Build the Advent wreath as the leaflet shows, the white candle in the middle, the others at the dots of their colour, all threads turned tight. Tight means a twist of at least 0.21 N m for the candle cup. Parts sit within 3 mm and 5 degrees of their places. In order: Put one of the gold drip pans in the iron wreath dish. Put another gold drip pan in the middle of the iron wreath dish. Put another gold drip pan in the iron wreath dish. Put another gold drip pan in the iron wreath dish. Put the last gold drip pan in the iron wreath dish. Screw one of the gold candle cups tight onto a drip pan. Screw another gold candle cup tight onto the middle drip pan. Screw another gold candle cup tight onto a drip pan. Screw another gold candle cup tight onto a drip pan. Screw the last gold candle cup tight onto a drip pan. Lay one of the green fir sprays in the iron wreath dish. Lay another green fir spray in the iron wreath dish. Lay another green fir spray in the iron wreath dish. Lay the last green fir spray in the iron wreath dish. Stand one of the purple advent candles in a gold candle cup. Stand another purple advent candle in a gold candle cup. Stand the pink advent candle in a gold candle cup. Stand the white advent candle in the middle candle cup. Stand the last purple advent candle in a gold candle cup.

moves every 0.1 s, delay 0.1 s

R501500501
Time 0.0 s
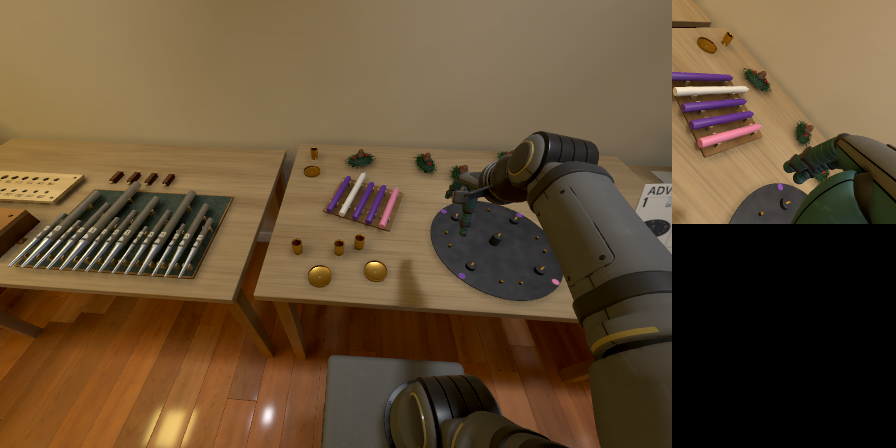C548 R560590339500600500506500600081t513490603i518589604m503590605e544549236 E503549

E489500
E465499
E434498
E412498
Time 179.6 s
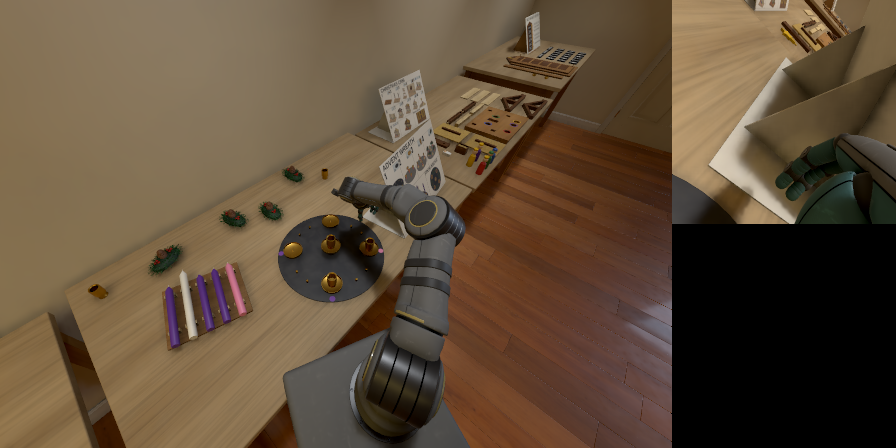C548 R529668414500600500574500567048t513509604i517570605m504570605e546589332 E478548

B511486511
B518478518
B524471523
B529465528
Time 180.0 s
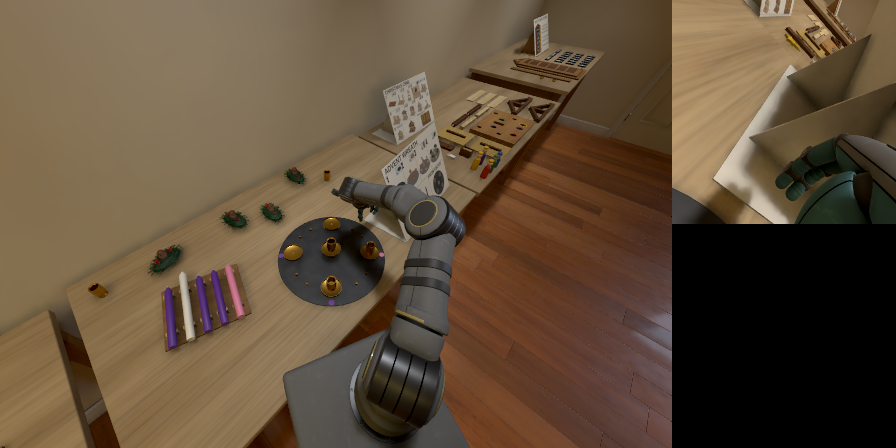C548 R529667414500600500574500567048t513509604i517570605m504570605e547589332 E478548

R500500501 B534459533
B538454537
B541450540
B544448543
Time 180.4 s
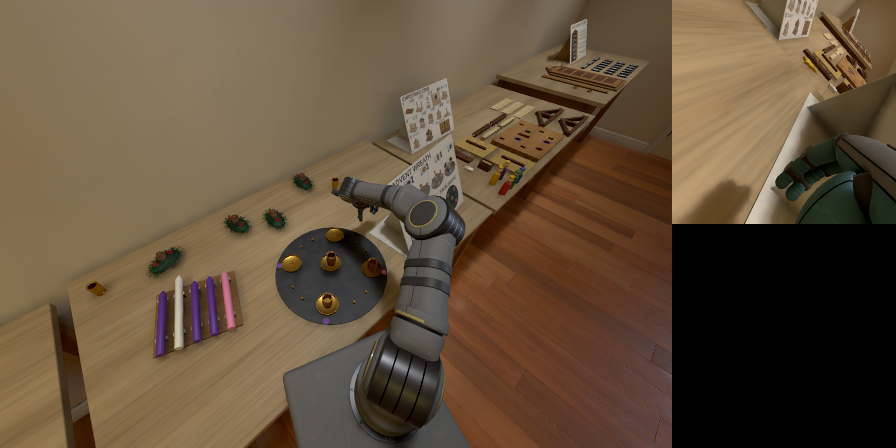C548 R529667414500600500574500567048t513509604i517570605m504570605e547589332 E478548

B546446545
B547445545
B546445545
B545446544
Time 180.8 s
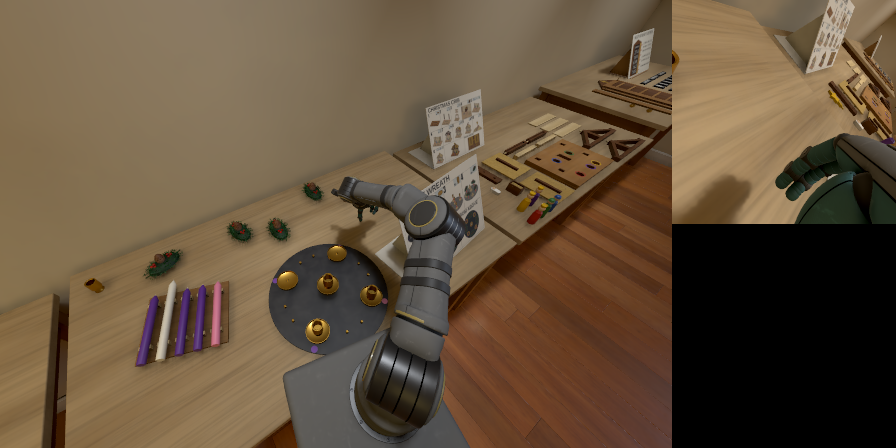C548 R528667414500600500574500567048t513509604i517570605m504570605e546589332 E478548

B543448542
B541452539
B537456536
B532461532
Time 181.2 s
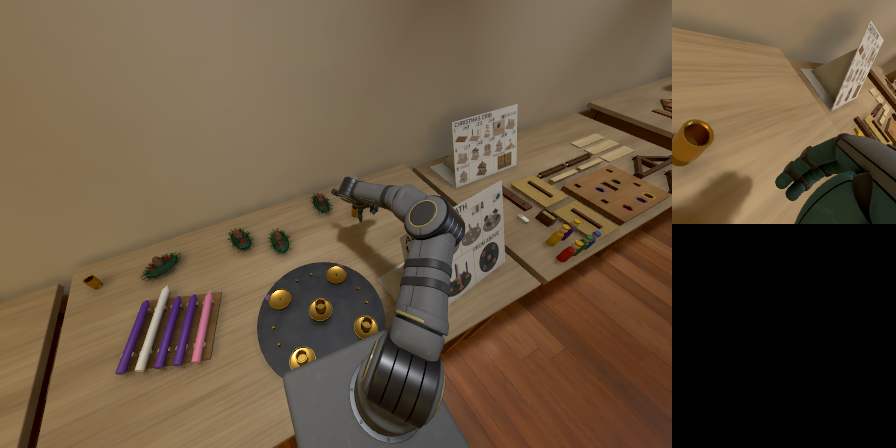C548 R528668414500600500574500567048t513509604i517570605m504570605e546589331 E478548

B527467527
B521474521
B515481515
B509488509
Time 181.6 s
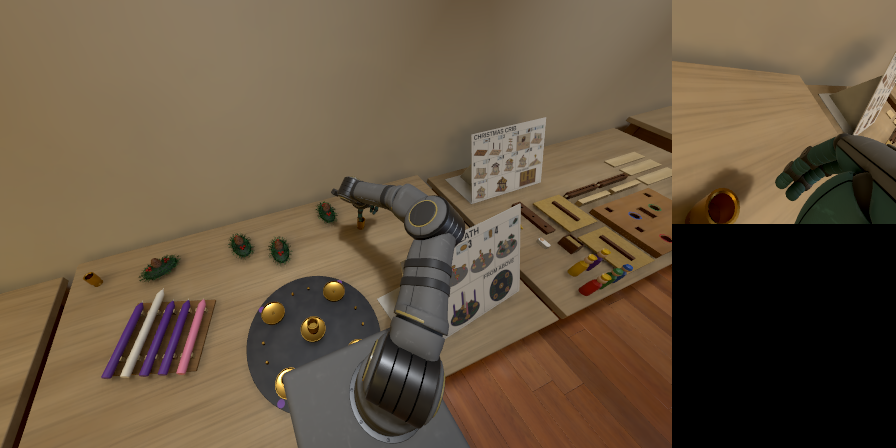C548 R528668414500600500574500567048t513509604i517570605m504570605e546589331 E478548

hold
hold
hold
hold
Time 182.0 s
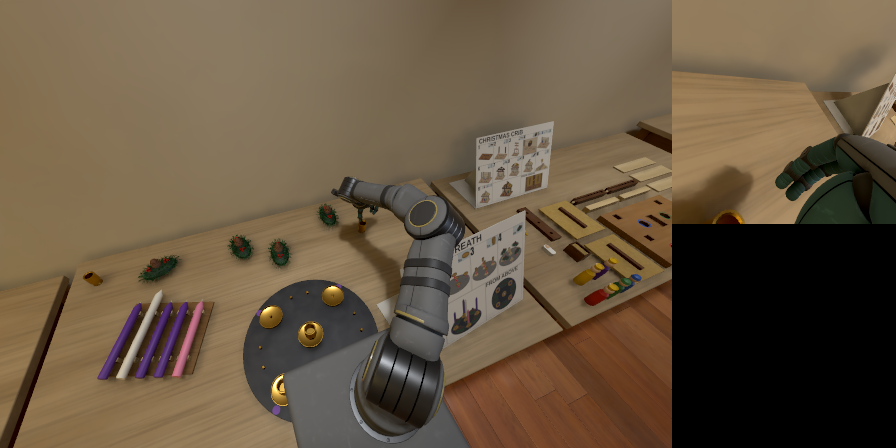C548 R529668414500600500574500567048t513509604i517570605m504570605e546589331 E478548

hold
R497510500
R494519500500499500500
R493528500
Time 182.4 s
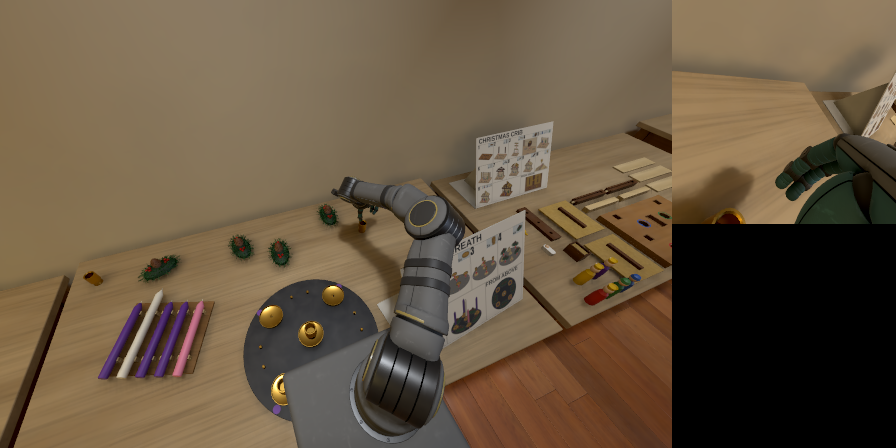C548 R528668414500600500574500567048t513509604i517570605m504570605e546589332 E478548

R493530501t500504500i500497500m500497500
R495529500t500509500i500491500m500492500
R497525500t500513500i500488500m500488500
R498517500t500508500m500491500
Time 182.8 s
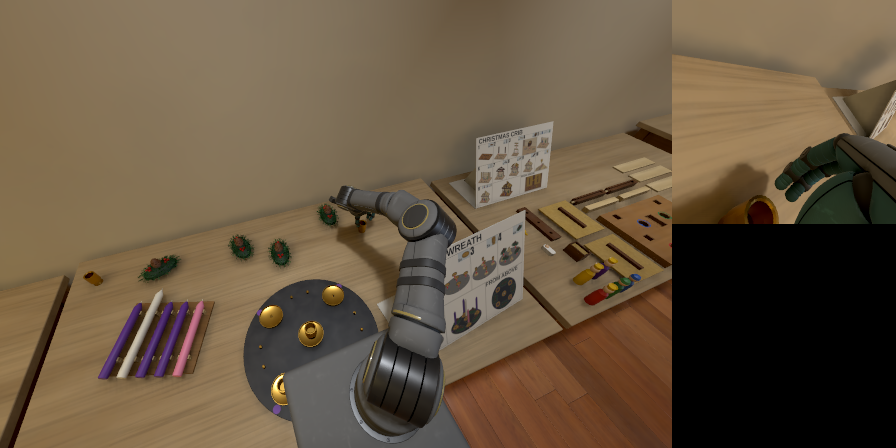C548 R526677414500600500573500568042t513512604i517567605m504567605e544594334 E478548

Ri500498500m500499500
Rt501508498i500496499m500499499
R500501500t501514496i500492498m500498499
Ri500491498m500496499
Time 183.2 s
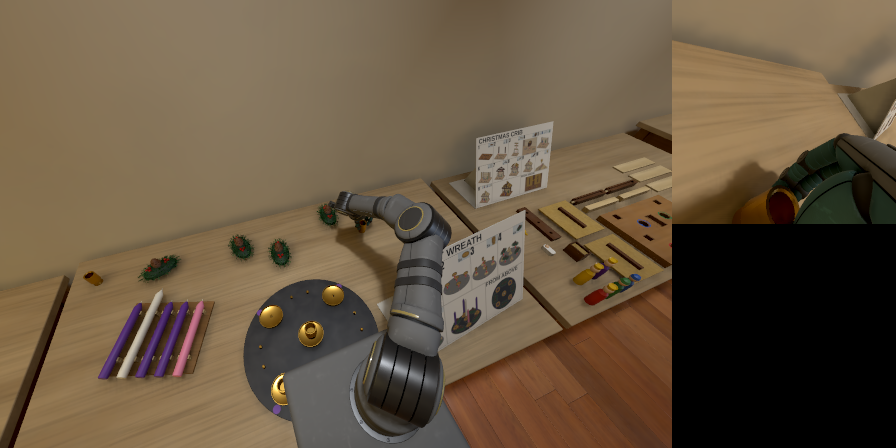C548 R526681414500600500573500568027t513520604i517560605m504560605e543596335 E478548

Rt501514497i500489498m500495499
hold
hold
R500489498500499500500t502514496
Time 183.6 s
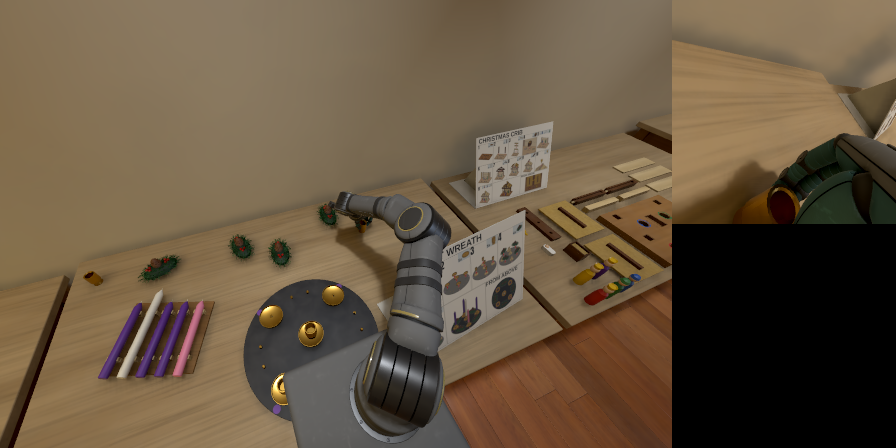C548 R526681414500600500573500568024t512522604i518559605m504558605e543597335 E478548

R497478494500498500500
R489465482500493500500
R479459467500487500500e514458480
R467458453499482500500e514453474
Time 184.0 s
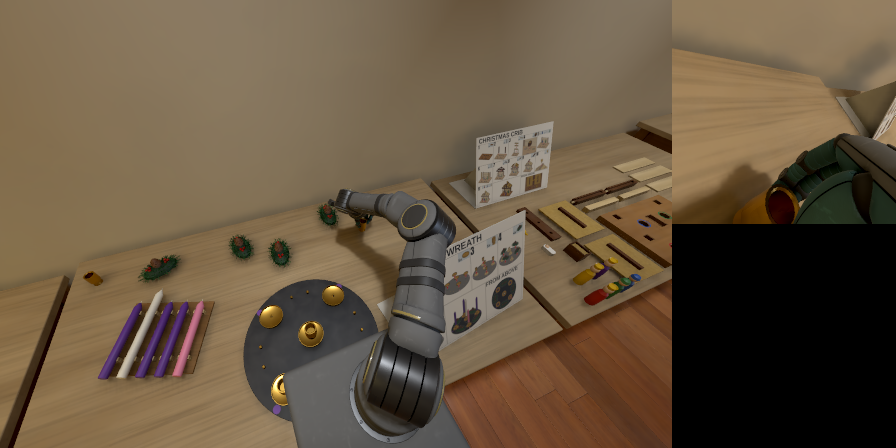C548 R525676412500600500572500570024t513522604i518559605m504558605e545592333 E478548

R459462444499479500500e511453471
R452468439499477500500e505457472
R447474438499475500500e499462474
R444480437499474500500e495468478
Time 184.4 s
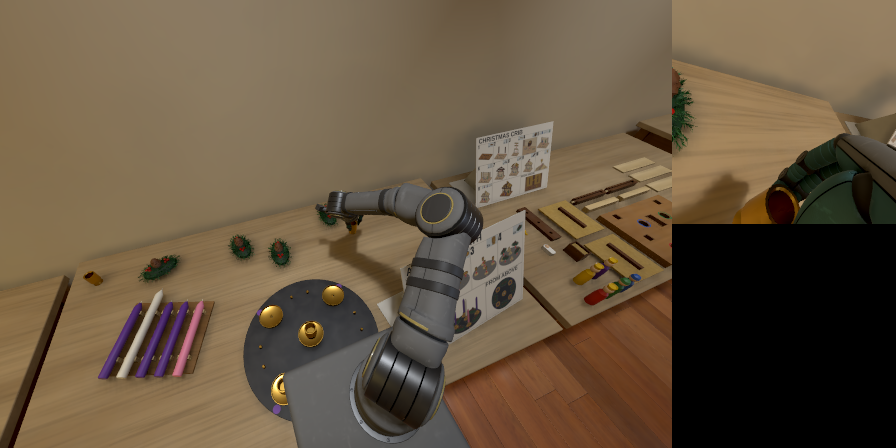C548 R513664397500600501556500583024t513522604i518559605m504558605e548577325 E478548

R442486438499474500500e491474482
R441491438499474500500e489480487
R439495439499473500500e486485492
R439498439499473500500e484490497
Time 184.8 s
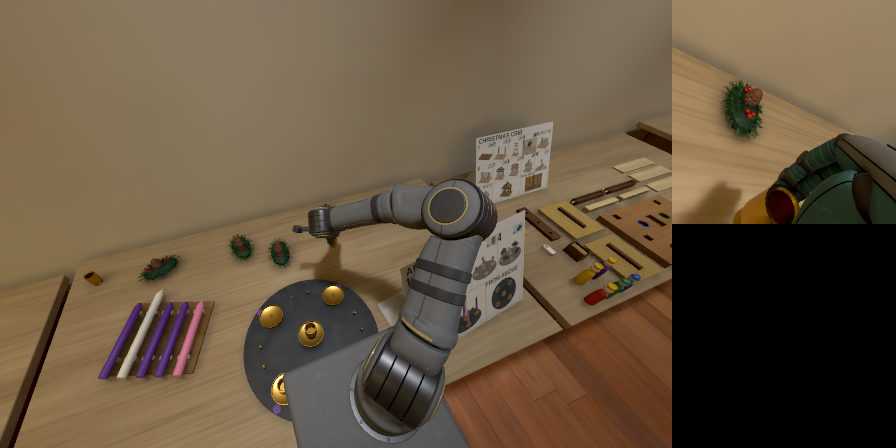C548 R495659378500600500531500595024t513522604i518559605m504558605e546568319 E478548

R439502439500472500500e481494502
R440506439500471500500e478499506
R441509439500470501500e475503510
R444514438499469501500e473508514
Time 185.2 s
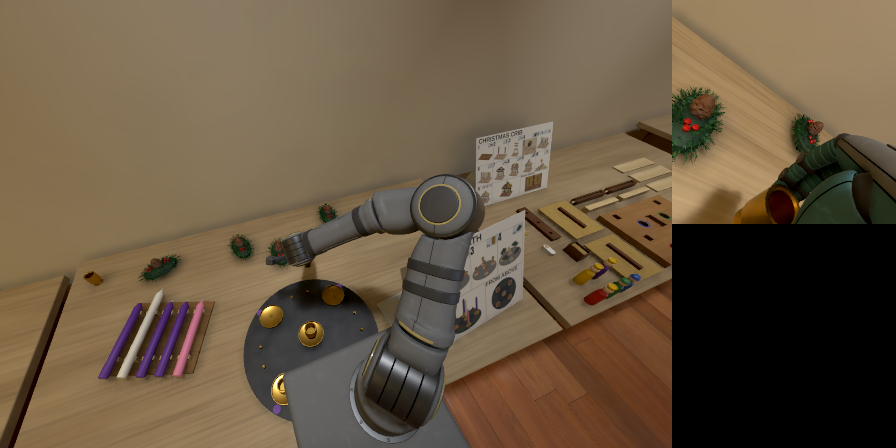C548 R476659359501600501501499600024t513522604i518559605m504558605e540566319 E478548

R447517438499468501500e470512516
R455520440499468500500e471514516
R464522445499470500500e474515515
R477522456499475500500
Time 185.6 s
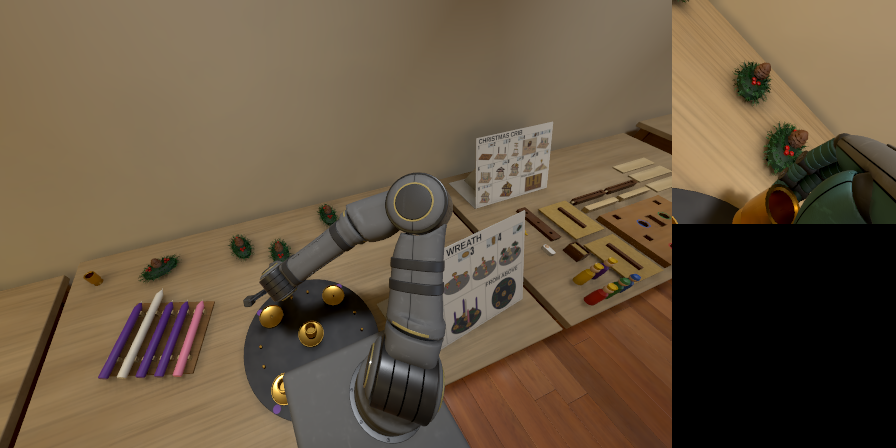C548 R459664340500600500467500594024t513522604i518559605m504558605e531569323 E478548

R488520468499481501500
R496513481500488501500
Ri499489497
hold
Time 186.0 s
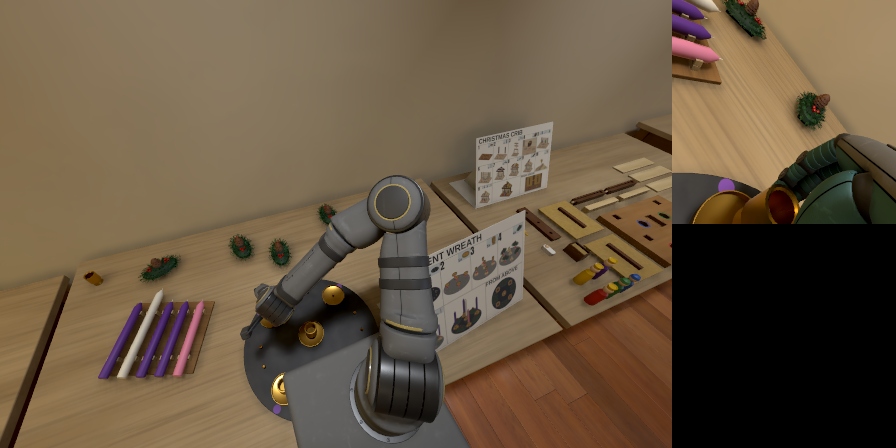C548 R453670328500600500446500584024t513522604i518559605m504558605e526573327 E478548

hold
R500500500
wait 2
R501500501
R501501501
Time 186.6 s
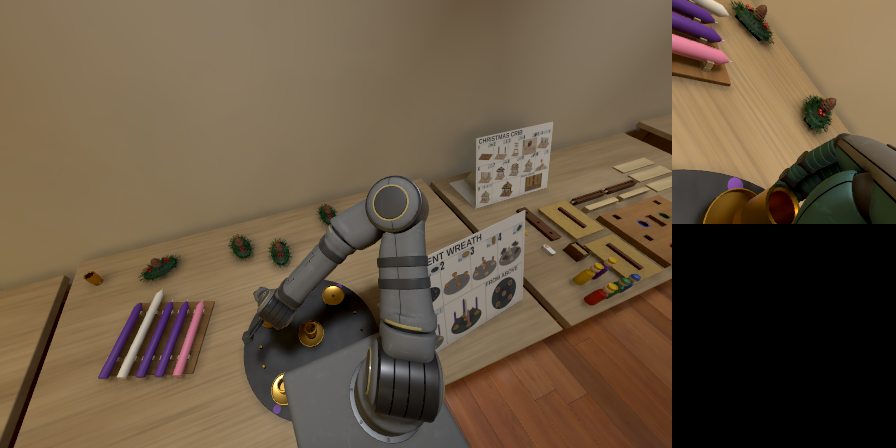C548 R453671327500600500444500583024t513522604i517559605m504558605e526573327 E478548

R502503501
R501505501
R501506501
R501507500
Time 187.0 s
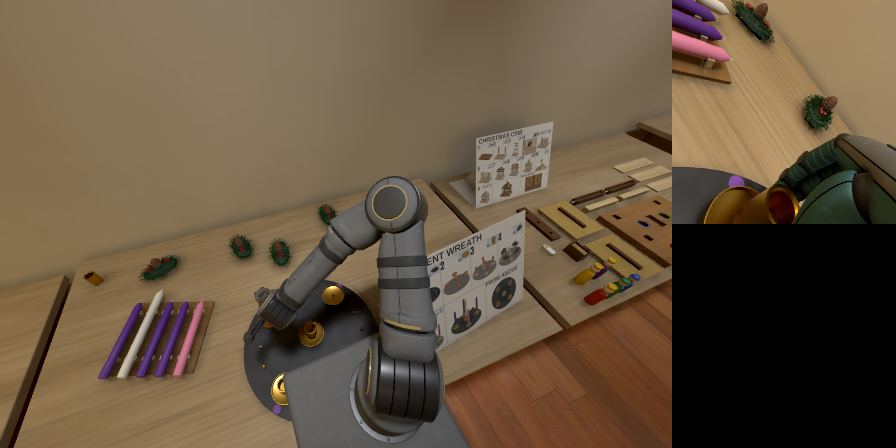C548 R453672327500600500444500583024t513522604i517559605m504558605e526574328 E478548

R500507500
R500507500
R500507501
R501505501
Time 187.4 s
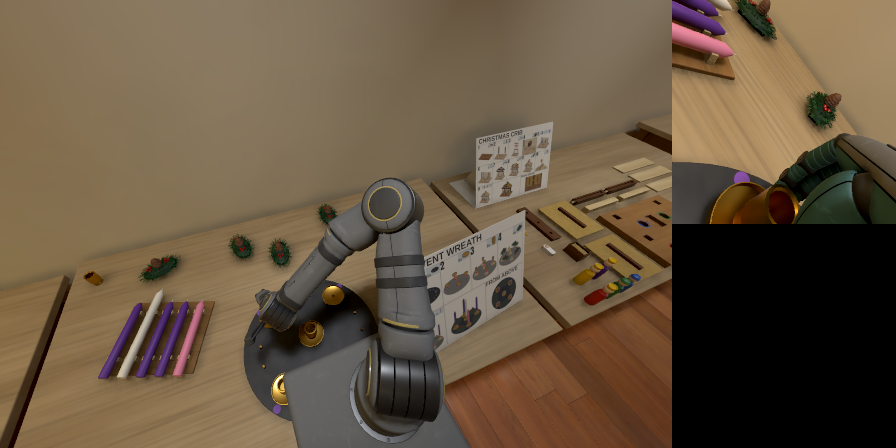C548 R453675327500600500444500583024t512522604i517559605m504558605e524575329 E478548

R500499500
hold
hold
hold
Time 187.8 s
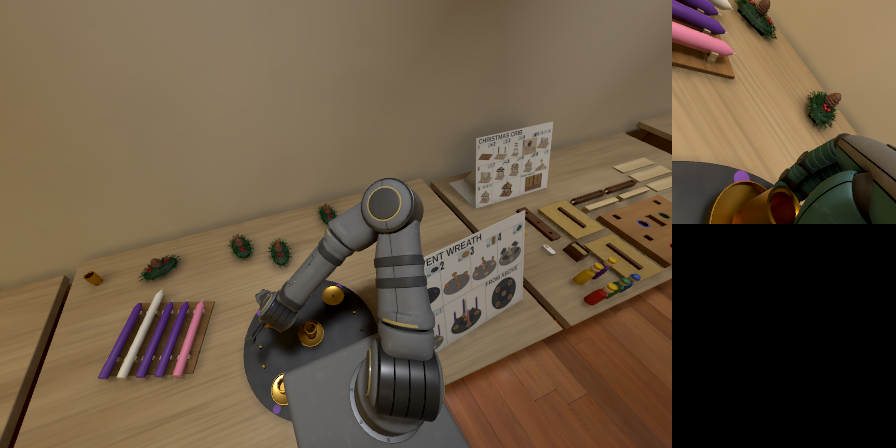C548 R453675327500600500444500583024t512521604i517559605m503558605e524576329 E478548

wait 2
R499499500500506500500
R499499500500513500500
R499499500500524500500
R499499500500535500500e473513505
